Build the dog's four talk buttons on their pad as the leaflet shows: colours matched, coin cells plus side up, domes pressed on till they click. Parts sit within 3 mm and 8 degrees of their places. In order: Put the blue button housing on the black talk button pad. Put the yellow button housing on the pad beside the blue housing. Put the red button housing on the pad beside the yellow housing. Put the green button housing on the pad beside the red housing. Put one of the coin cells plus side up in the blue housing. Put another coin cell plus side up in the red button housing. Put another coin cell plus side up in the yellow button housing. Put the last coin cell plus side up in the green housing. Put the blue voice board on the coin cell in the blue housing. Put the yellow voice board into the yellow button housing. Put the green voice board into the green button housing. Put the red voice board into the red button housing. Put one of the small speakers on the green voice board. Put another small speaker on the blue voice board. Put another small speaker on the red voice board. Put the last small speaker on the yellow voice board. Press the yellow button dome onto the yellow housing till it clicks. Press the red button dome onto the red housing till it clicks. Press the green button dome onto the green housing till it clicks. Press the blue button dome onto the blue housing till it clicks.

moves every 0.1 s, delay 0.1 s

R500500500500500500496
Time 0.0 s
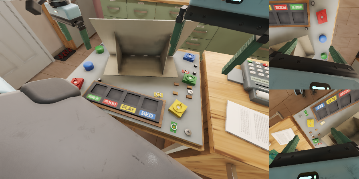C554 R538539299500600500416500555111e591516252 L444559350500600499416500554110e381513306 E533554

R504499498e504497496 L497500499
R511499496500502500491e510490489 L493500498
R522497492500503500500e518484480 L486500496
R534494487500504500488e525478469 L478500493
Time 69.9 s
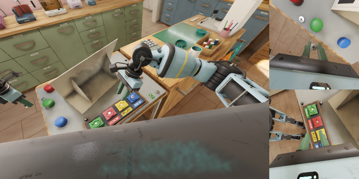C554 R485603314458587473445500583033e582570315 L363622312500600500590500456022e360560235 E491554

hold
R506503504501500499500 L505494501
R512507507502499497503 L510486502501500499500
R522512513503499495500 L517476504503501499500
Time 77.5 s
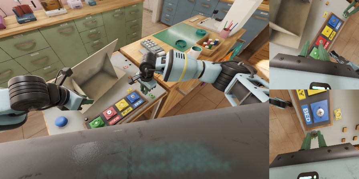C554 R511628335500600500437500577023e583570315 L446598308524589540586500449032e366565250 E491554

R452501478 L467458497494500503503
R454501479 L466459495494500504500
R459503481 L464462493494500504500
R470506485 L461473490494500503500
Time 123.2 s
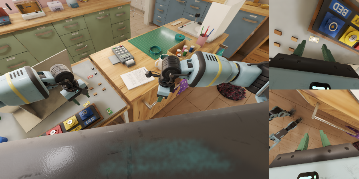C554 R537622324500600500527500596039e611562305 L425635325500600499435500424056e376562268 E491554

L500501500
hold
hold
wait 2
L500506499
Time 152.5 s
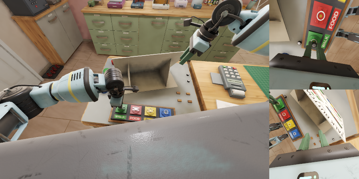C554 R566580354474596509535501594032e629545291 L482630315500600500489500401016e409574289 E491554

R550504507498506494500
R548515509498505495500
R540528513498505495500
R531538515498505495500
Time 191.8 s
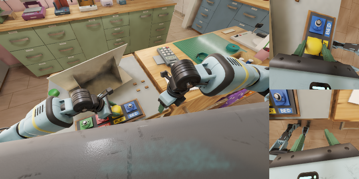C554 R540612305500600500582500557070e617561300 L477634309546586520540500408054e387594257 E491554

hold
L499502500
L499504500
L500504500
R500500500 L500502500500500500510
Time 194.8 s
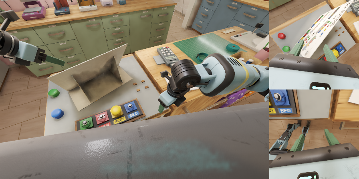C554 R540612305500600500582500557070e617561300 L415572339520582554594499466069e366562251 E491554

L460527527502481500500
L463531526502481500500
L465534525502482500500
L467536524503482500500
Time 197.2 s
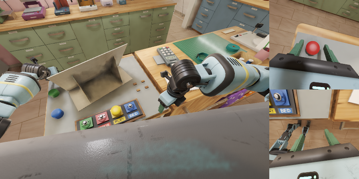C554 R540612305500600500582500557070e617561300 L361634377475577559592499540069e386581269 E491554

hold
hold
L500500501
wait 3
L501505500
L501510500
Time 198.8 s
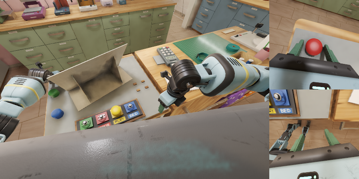C554 R540612305500600500582500557070e617561300 L361642377474576559592500540069e389583271 E491554

hold
L500500500
hold
hold
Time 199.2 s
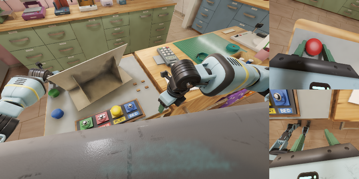C554 R540612305500600500582500557070e617561300 L361642377474576559592500540053e389583271 E491554

hold
L500492500
L500483498
L499472491
L497468481500501500500
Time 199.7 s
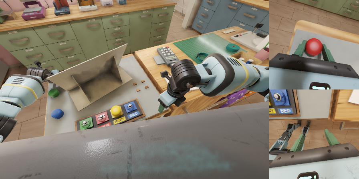C554 R540612305500600500582500557070e617561300 L361637376474576559592500540053e385582267 E491554

L497474469500506500500
L498485460500512499500
L504493458499516499500
L511497459500519500500
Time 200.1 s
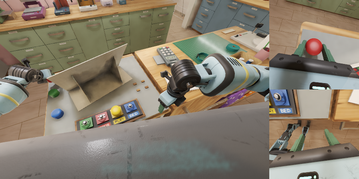C554 R540612305500600500582500557070e617561300 L360627362481576562596500529053e371579249 E491554

L519498461500520500500e477483459
L525497463500520500500e481480464
L529497466500519500500
L532498467500519500500
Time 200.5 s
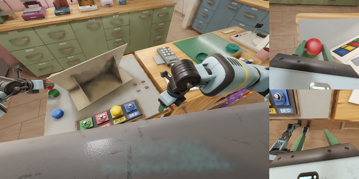C554 R540612305500600500582500557070e617561300 L369626346499576565600501500053e363571233 E491554

L534497469499520500500
L535496470499520499500
L536496471500520499500
L537496471500519500500
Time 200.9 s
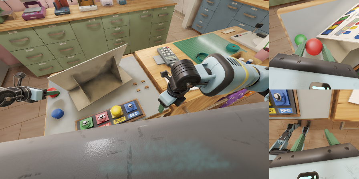C554 R540612305500600500582500557070e617561300 L384625332518577561596500471053e359564224 E491554

L537497471500519500500
L537497471500520500500
L537496471500520500500
L537496472500519500500
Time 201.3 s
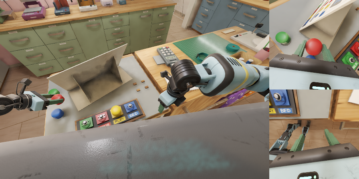C554 R540612305500600500582500557070e617561300 L400623319535577554583501445053e358559219 E491554

L538497473499519500500
L538497475499519500500
L540498477500519499500
L541498479500519499500
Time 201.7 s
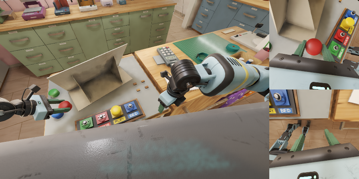C554 R540612305500600500582500557070e617561300 L417621307549577541564500423053e358559218 E491554

L542499483500519500500
L543500488500519500500
L543501493500519500500
L544502497500519500500e513528531
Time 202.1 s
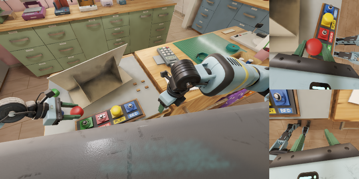C554 R540612305500600500582500557070e617561301 L436621301559577525539500408053e361569226 E491554

L543503500500519500500
L540504501500517500500
L531508501499514500500
L520510501500510500500
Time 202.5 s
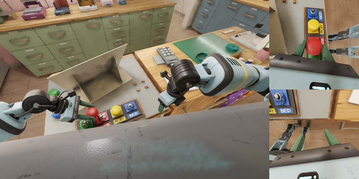C554 R540612306500600500582500557070e617561301 L454623301564576508512500401053e368580240 E491554

L510508500
L502504500
L500501500500500500500
hold
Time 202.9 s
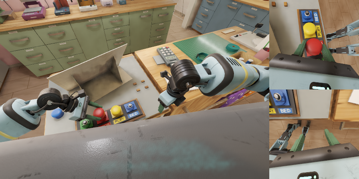C554 R540612306500600500582500557070e617561301 L458626301564576504506500400053e370582242 E491554

L500500500
hold
hold
L501505500500500502500
L501511500500500503500
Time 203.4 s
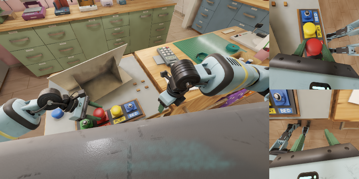C554 R540612306500600500582500557070e617561301 L458627301563577504506500400053e371583242 E491554

L501513500
L500514500500500501500
L500512500
L500510500
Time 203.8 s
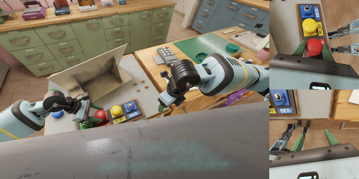C554 R540612306500600500582500557070e617561301 L458632301562578504506500400053e372585242 E491554

L500509500
L500508500
L500508500
L500508500
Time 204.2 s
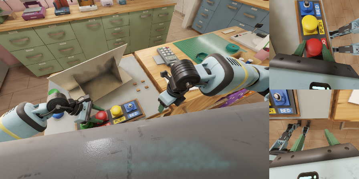C554 R540612306500600500582500557070e617561301 L458635301562578504506500400053e372586242 E491554

L500510500
L500511500
L500511500
hold
hold
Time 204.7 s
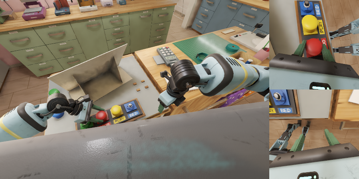C554 R540612306500600500582500557070e616561301 L458636301563577504506500400053e372586242 E491554

L500506500
L500501500
L500498500
L500496500
L500496500
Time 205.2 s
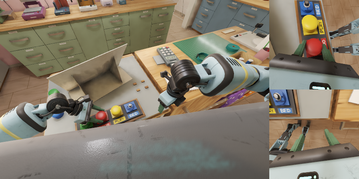C554 R540612305500600500582500557070e617561300 L458635301562578504506500400053e372586242 E491554

hold
L500499500
hold
hold
hold
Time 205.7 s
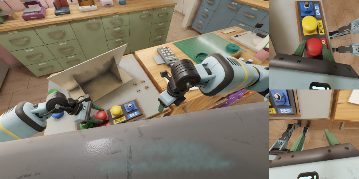C554 R540612306500600500582500557070e617561301 L458634301562579504506500400053e372585242 E491554

L500502500
L500503500
L500503500
L500503500500500500510
hold
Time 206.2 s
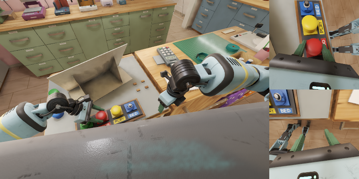C554 R540612306500600500582500557070e617561301 L458635301562578504506500400053e372586242 E491554

hold
L500500500
L500499500
L500492500
L499483500
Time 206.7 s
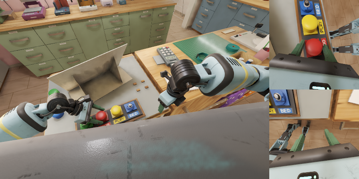C554 R540612306500600500582500557070e617561301 L458635301562578504506500400063e372585242 E491554

L496471499500500501500
L491462498499500503500
L481458497499500505500
L472458495499500507500
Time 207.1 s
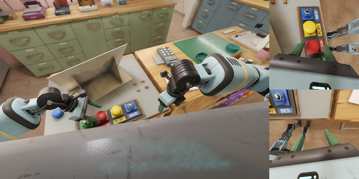C554 R540612306500600500582500557070e617561301 L455621300559580504506500400063e368578243 E491554

L467458494499500508500
L466458494500500508503
L466459494500500508500
L465459494499501508500
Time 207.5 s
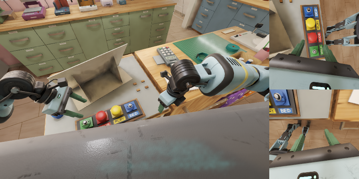C554 R540612306500600500582500557070e617561301 L441602298549587504506501400066e362565239 E491554

L465459494499501508500
L464460494499500508500
L463461494499500508500
L462463494499500508503
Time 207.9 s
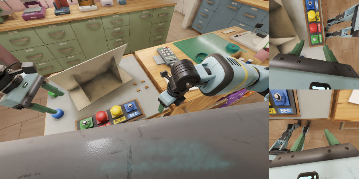C554 R540612306500600500582500557070e617561301 L425584295538592503506500400066e359555234 E491554

L460476498499500508500
L459492504499500508500
L462513515499500508500
L467529526499500508500
